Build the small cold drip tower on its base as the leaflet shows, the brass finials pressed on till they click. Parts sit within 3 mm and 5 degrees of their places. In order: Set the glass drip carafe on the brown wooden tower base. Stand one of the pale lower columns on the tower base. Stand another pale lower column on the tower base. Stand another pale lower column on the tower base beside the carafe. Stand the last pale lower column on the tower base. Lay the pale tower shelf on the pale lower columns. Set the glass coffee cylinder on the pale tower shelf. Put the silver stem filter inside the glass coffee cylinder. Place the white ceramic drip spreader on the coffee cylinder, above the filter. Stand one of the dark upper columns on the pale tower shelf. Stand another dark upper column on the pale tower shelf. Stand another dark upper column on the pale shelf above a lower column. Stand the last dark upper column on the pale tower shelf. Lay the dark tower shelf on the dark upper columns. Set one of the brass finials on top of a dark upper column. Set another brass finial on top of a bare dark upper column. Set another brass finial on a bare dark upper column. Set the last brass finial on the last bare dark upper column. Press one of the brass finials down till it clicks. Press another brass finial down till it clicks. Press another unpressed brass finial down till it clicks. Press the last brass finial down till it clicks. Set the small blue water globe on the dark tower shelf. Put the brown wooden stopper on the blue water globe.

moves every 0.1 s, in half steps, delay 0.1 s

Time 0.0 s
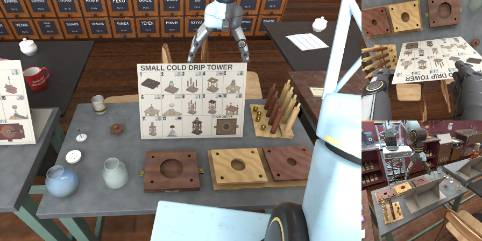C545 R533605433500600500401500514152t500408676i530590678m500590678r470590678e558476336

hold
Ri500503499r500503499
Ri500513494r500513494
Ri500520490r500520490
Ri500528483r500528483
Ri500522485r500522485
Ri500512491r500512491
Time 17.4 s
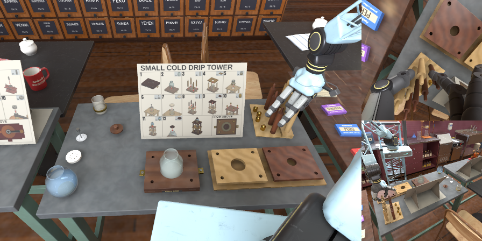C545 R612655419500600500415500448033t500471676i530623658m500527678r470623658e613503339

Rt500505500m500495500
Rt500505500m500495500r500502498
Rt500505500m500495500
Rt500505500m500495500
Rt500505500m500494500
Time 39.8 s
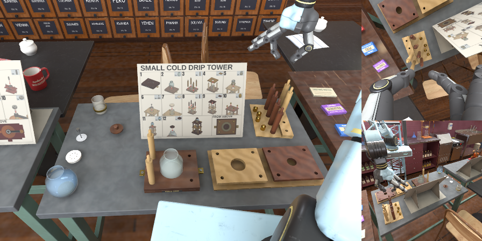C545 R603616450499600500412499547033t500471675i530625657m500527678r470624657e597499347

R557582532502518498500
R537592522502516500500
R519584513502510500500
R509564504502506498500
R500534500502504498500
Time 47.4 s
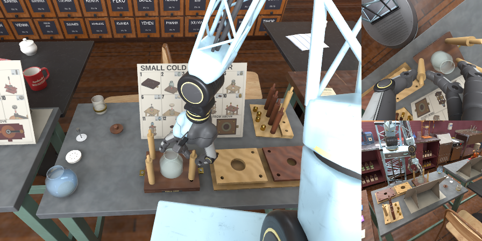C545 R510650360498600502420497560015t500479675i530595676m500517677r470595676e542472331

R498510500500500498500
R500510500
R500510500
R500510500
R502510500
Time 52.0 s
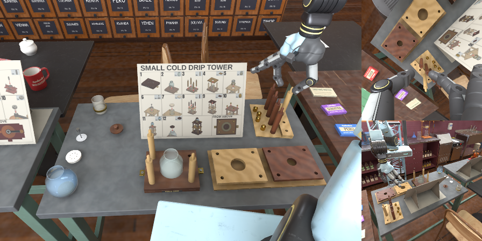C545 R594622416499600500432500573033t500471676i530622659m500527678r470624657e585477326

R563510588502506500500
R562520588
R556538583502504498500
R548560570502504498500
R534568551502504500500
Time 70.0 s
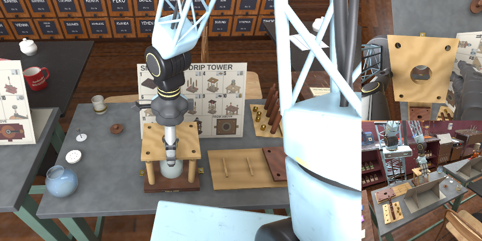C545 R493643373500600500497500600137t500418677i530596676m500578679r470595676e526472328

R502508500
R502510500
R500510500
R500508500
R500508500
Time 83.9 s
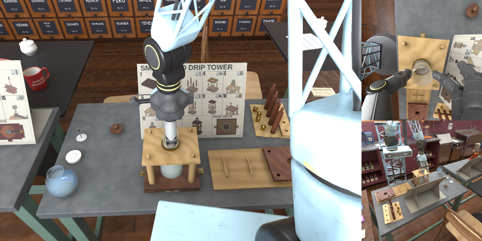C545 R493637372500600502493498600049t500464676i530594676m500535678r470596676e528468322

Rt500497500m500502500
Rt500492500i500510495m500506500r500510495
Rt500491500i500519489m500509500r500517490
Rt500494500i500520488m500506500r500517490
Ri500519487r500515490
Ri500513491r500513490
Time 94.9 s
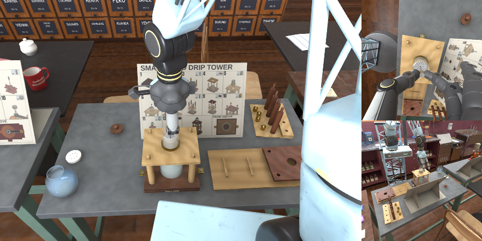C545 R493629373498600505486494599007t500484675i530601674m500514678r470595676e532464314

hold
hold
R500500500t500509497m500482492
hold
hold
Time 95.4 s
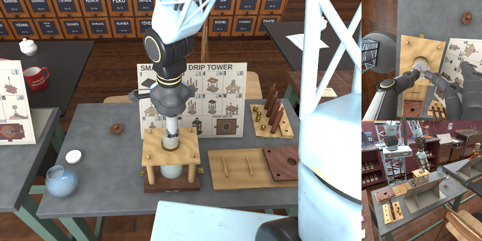C545 R493631372498600506486494599007t500484675i530601674m500514678r470595676e531465315

hold
R500500500
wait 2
R500500500t500507497m500487494
Rt500503499m500495498
Rt500499500m500501500
hold
Rt500499500
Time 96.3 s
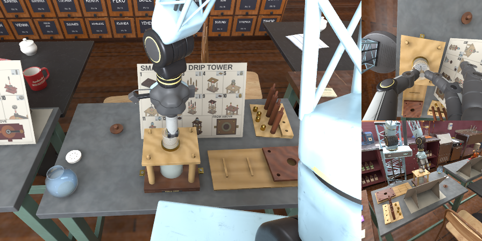C545 R493631373498600506486494599010t500483675i530601674m500516678r470595676e531465315

Rt500499500m500500499
R500498500t500498500m500501500
R500488502494500499500m500501500
R500480502489500498500
R500484500491500498500i500511493m500501500r500513493
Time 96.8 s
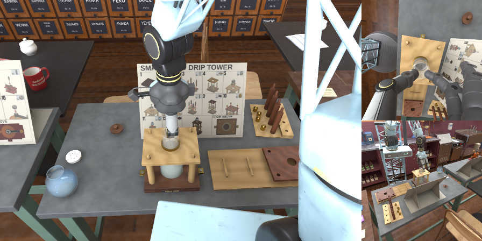C545 R493629373499600503486497599013t500480676i530601674m500517678r470595676e531465315

Ri500517489r500519489
Ri500518487r500523485
Rr500516489
R500498500t500498500i500505496m500502500r500511491
R488488502t500494500i500508493m500506500r500506495
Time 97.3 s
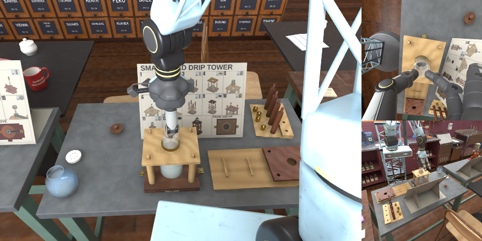C545 R493628373500600500486500599014t500480676i530616664m500518678r470620661e532465316

R472480505500498500500t500491500i500509492m500509500
R445494508t500489500i500505496m500511500r500502498
R421518511500496500500t500488500i500505496m500511500r500501499
R407536514t500488500m500512500
R405542514500496500500t500488500m500512500e448538559
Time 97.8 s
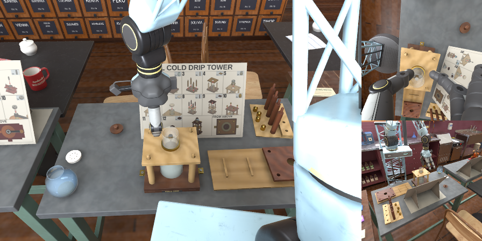C545 R477629375500600500484500599044t500466676i530624658m500532678r470624657e524469321

R405544514500496500500t500488500m500512500
R405546516500496502500t500491500
R403546514502494502500
R405544514502494502500
R407542514500496502500
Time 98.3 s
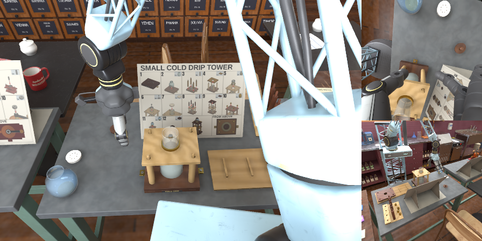C545 R453640379500600500480500598066t500454676i530623658m500544678r470624657e511478333

R407544514500496502500
R405544514502494502500
R405544514502494502500
R405544514502496502500
R407546516500496502500
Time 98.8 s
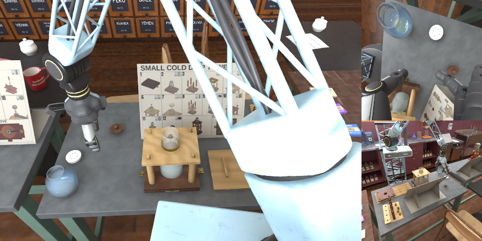C545 R428652383500600500475500597067t500454676i530623658m500544678r470624657e493493342

R409550513500496502500
R413554513502496502500
R423564511502496502500
R435574510502496502500
R461570507e465564519
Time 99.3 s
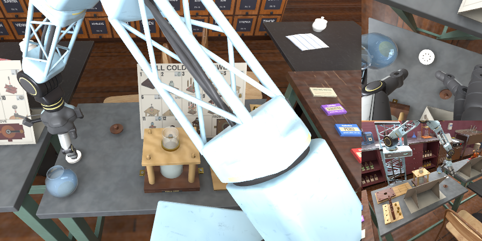C545 R405668386500600500472500596067t500454676i530623658m500544678r470624657e475512347

R484554503500498502500e483544516
R498528500e493520507
Re498504502
hold
hold
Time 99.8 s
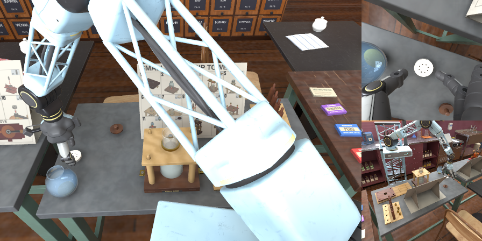C545 R401678387500600500471500596067t500454676i530623658m500544678r470624657e470522350

hold
hold
R497512505
R491526508
R493534505
R498530500
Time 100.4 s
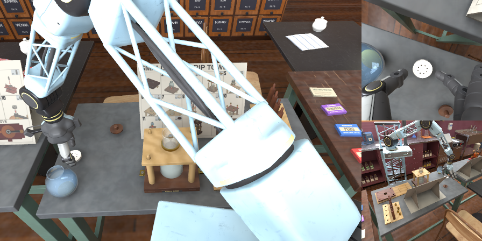C545 R400680388500600500471500596067t500454676i530623658m500544678r470624657e469525351

R500516500
hold
hold
R502498500
hold
hold
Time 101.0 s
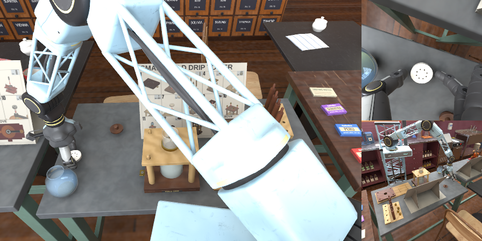C545 R400685388500600500471500596067t500454676i530623658m500544678r470624657e467528352

Rt500503500m500497500
Rt500505500m500495500
hold
Rt500505500m500495500
Rt500505500m500495500
Rt500505500m500495500
Rt500505500m500495500
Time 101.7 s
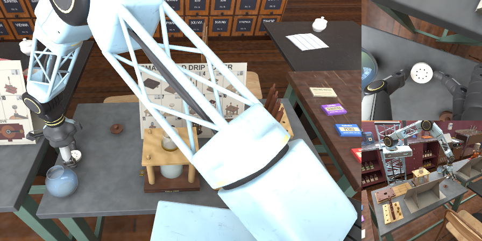C545 R400685388500600500471500596055t500459676i530623658m500538678r470624657e467528352

Rt500502500i500501499m500497500
Rt500506499i500499501m500490498r500496504
Rt500510498i500495504m500483496r500493506
Rt500512497i500492507m500482495r500493506
Rt500513497i500491507m500481495r500492506
R502486500i500492506r500492506
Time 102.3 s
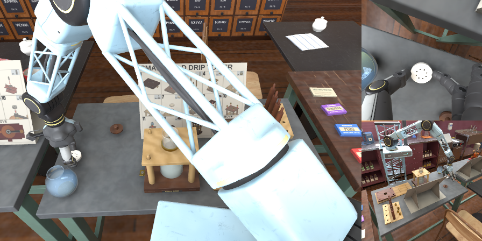C545 R400685388500600500471500596050t500462676i530618662m500535678r470619662e467528352

R502464500i500492506r500492506
R510436498i500493505r500492505
R524414496i500495503r500492505
R541406492i500499501r500493504
R555410490r500492504
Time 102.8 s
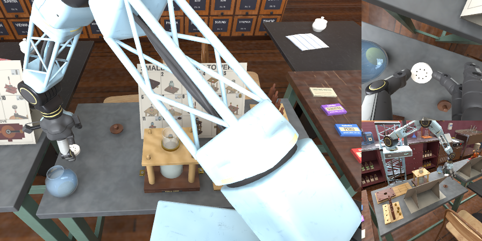C545 R402673388499600500471500596050t500462676i530607671m500535678r470607670e472518349

R567420489i500498501
R577430487498498498500i500499501r500494503
R587438486r500494502e570432485
R591444485i500499501e572436482
R593450484i500500499r500497501e569440479
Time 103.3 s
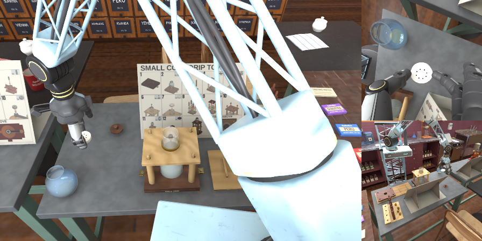C545 R420652384499600500470499595050t500462676i530607671m500535678r470597675e488497343

R595456484e569444477
R597460486
R599462485
R599462483498498498500
R599464483
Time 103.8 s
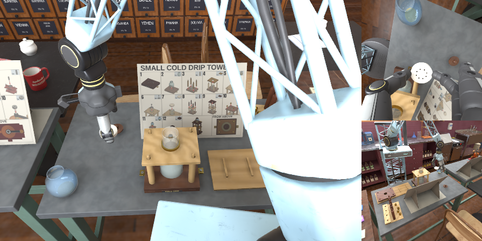C545 R446640380499600500470500595050t500462676i530601674m500535678r470594676e507482336

R599464483
R599462483
R599462483
R599464483
R595470486
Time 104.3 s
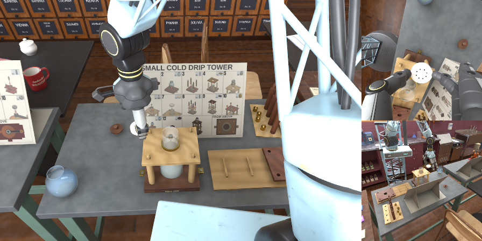C545 R472630375499600500469500595050t500462676i530601675m500535678r470594676e524470324

R589478485
R571498489
R544520494
R518526499500498498500
R504514499
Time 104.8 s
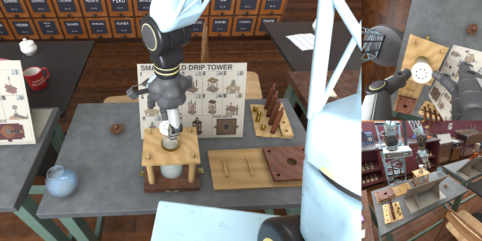C545 R493627372499600500469500595050t500462676i530601675m500535678r470594676e534465316

R502502498500500500500
hold
R500500502
hold
hold
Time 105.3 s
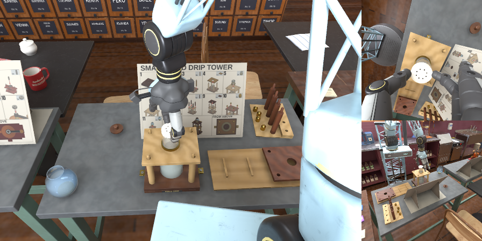C545 R494629372499600499468500595050t500462676i530601675m500535678r470594676e534466318

R500502502
R499504506
R499506506
R500508502
R500510498
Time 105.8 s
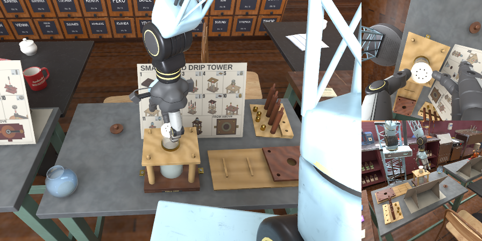C545 R493630373500600499469500595050t500462676i530601675m500535678r470594676e534466320

R500510498
R500506500
hold
hold
Rt500510498i500506497m500486497
Rt500503499i500502499m500495499
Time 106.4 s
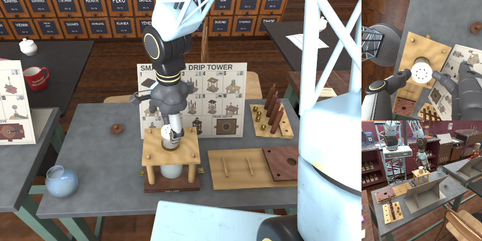C545 R493632373500600500468500595050t500462676i530601675m500535678r470594676e533467321

Rt500499500i500499500m500501500
hold
Rt500499500i500498501
Rt500499500m500501500
Rt500497500i500506497m500503500r500507497
Rt500493500i500511493m500508500r500514493
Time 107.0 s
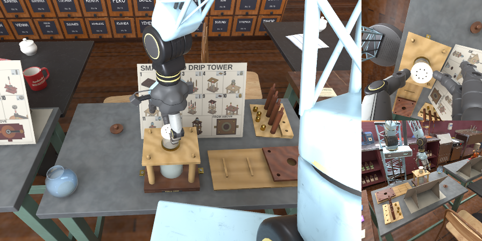C545 R493632373500600500469500595054t500460676i530601674m500537678r470594676e533467320

Rt500492500i500513491r500520489
Rt500495500i500510493m500505500r500519488
Ri500510492r500515489
Ri500510492r500510492
R500498500i500505495r500506495
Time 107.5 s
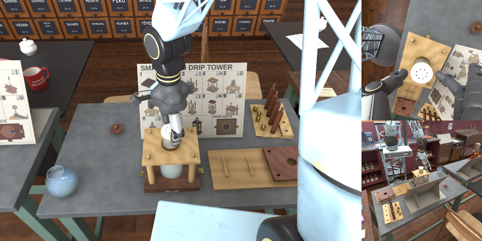C545 R493632373500600499469500595068t500453676i530617664m500544678r470618663e533467321

R500486500i500507493
R500472500i500504496r500502498
R502466498
R502470500502500500500
R500482500
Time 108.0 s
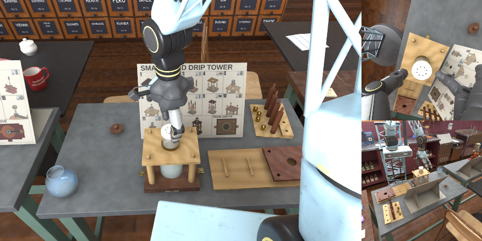C545 R493626373500600500469500595068t500453676i530624657m500544678r470624657e535464315

hold
hold
hold
R515484505500494500500t500503500m500497500
R533470514500488500500t500507500m500493500
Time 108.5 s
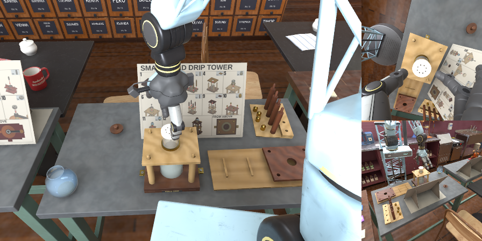C545 R493625373500600500469500595068t500453676i530624657m500544678r470625657e535464314

R562478527500480500500t500510500m500490500
R587498538500474500500t500512500m500488500
R598512546500468500500t500512500m500488500
R600518546500464500500t500504499i500499501m500494499r500499501e553512531
R598518544500464500500t500514496i500495504m500480494r500494505
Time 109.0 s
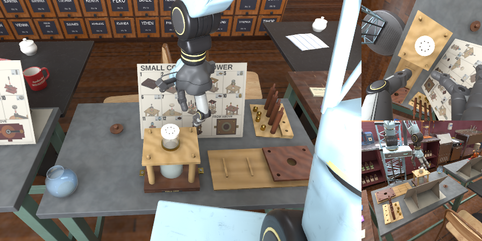C545 R511622381499600500450499586043t500465676i530624657m500532678r470625657e543463313

R596518543500464500500t500502500i500501500m500498500r500501500
R591518540500462498500t500503500i500501499m500497500r500501499
R589516538500462498500t500511498i500497503m500486496r500497503
R587518538502462500500t500499501i500501499m500504501r500501499
R587516540502462500500m500507502
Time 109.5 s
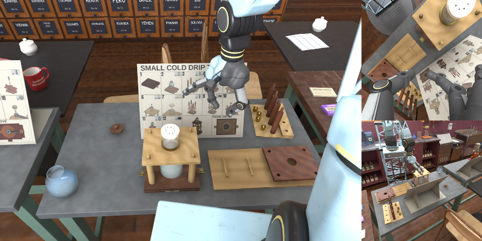C545 R536627392499600499423500564023t500473675i530623658m500520676r470623658e558468322

R587516538502462498500r500503497
R585516539500462498500
R585516539500462500500
R589516540502462500500
R591518542502462500500
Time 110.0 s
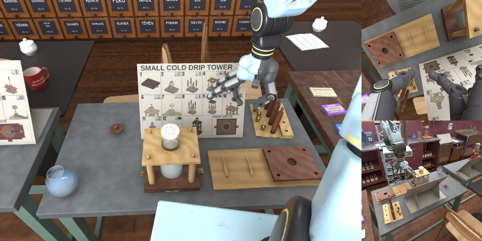C545 R560631402499600500405499532032t500471676i530625657m500526678r470624657e574474328

R591518542502462500500
R598518543500464498500
R600520544500466498500
R596528545502468500500
R587536540502472500500e568552518
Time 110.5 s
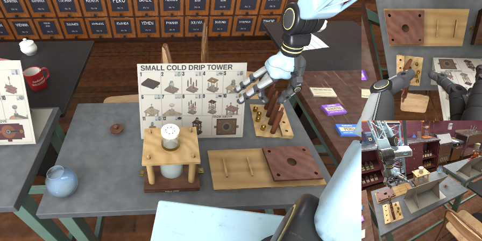C545 R586636414499600499400499497032t500471676i530625657m500527678r470625657e592485333

R560542525502480500500
R531544514502488500500
R509528506502494498500
R500510502
hold
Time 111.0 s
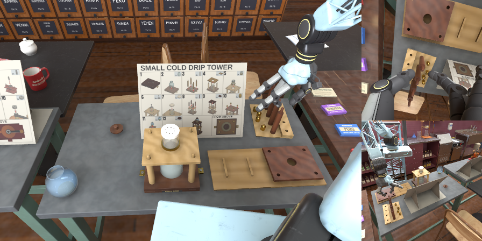C545 R600646420499600500402499480032t500471676i530625657m500527678r470624657e604496338

hold
R498518500
R496538503
R494550503
R496550501
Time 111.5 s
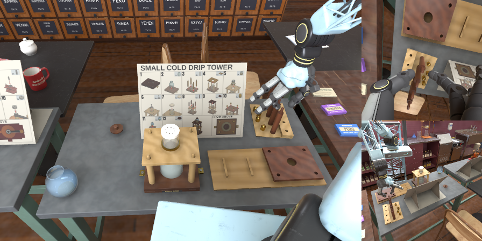C545 R599650420500600500402500480032t500471676i530625657m500527678r470625657e604497340

R500546500
R500542500
R500524500
R500508500
hold
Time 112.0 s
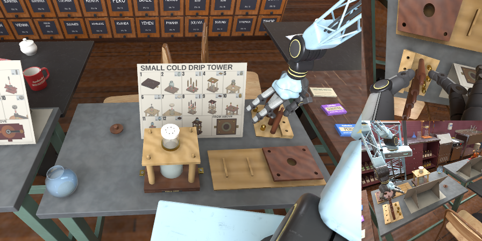C545 R599662420500600500402500480032t500471676i530625657m500527678r470625657e605504346

hold
Rt500503500m500497500
Rt500504500m500496500
Rt500505500m500496500
Rt500504500m500496500
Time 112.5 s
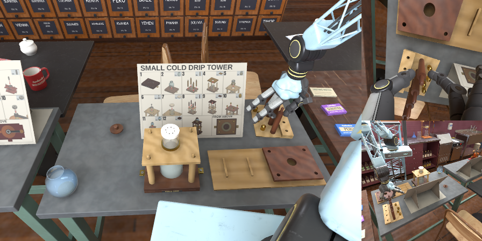C545 R599662420500600500402500480029t500473676i530625657m500525678r470625657e605504346

Rt500504500m500496500
Rt500504500m500496500
Rt500504500m500496500
Rt500503499i500499501m500495498r500500501
Rt500511496i500495505m500482493r500495505
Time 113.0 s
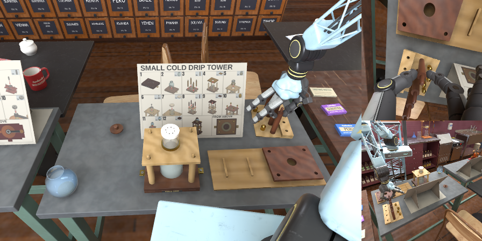C545 R599662420500600500402500480019t500478676i530625657m500520678r470625657e605504346

Rt500519491i500493506m500470485r500493506
R500488498t500522490i500493506m500467483r500491508
R500468498t500522490i500492506m500467483r500492507
R497444496i500492506r500492506
R489422494i500492506r500493505
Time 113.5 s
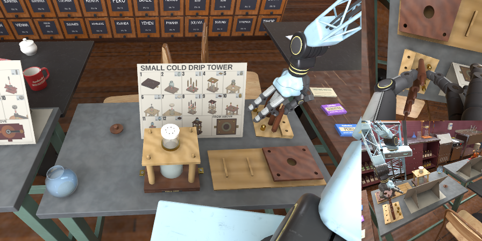C545 R599657420500600500402500480015t500480675i530615665m500518677r470615665e605502344

R475408488i500492505r500495503
R459408479t500521491i500492505
R444416472
R432426466i500493504r500504498
R423436462498500502500
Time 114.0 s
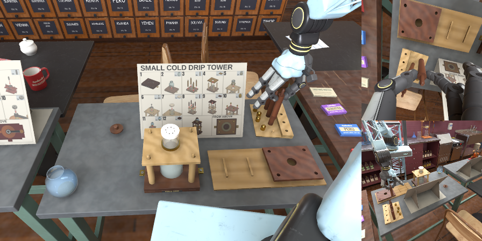C545 R589634415500600501402500480015t500480675i530604672m500518677r470603673e597486332

R417446459
R414454455i500497501
R410458454r500499500
R408464454i500497501
R408468454i500496501r500498501
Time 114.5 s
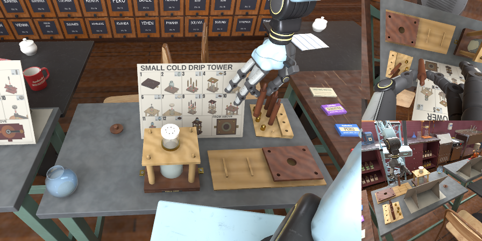C545 R566620404499600501402500480015t500480675i530598675m500518677r470606671e583473320

R408470454r500495503
R407468452498500502500
R407468452
R410470454
R408470454
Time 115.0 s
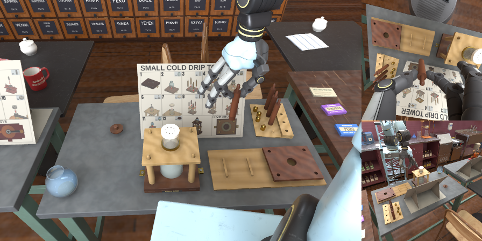C545 R538611390499600501402499480015t500480675i530594676m500518677r470601674e565463308

R408470454498500502500
R408468454
R407470452
R407470452498500502500e467488466
R408472454
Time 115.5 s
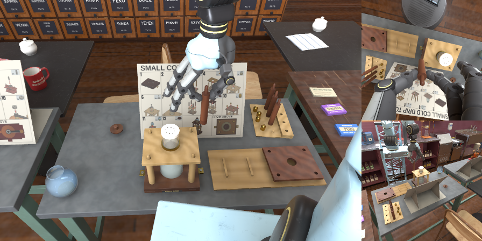C545 R515604378498600501402499481015t500480675i530594676m500518677r470601674e555459300

R408478454
R406484453498500502500
R406496453
R408510454
R417534459
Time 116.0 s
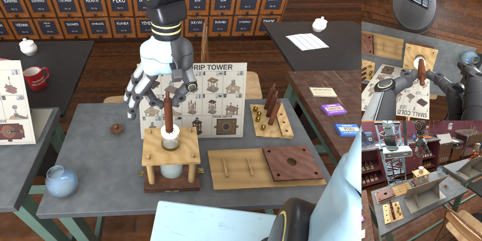C545 R490600366498600500402498481015t500480675i530594676m500518677r470601674e547457294

R435560468
R455572480
R478566492
R493548497
R500522498
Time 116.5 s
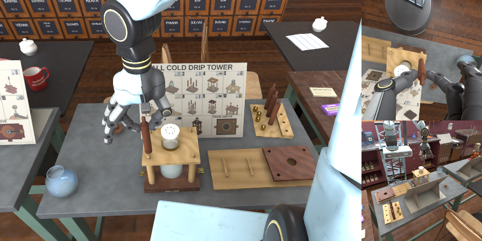C545 R477615360498600499402498481015t500480675i530594676m500518677r470601674e544462311

hold
hold
hold
R500502500500500502500
R500504498
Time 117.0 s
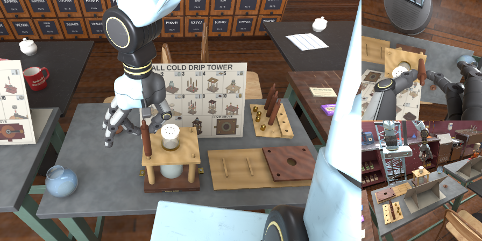C545 R477617359497600500402497481015t500480675i530594676m500518677r470601674e544463314

R498508498
R498510500
R498510500
R500508500
R502508500
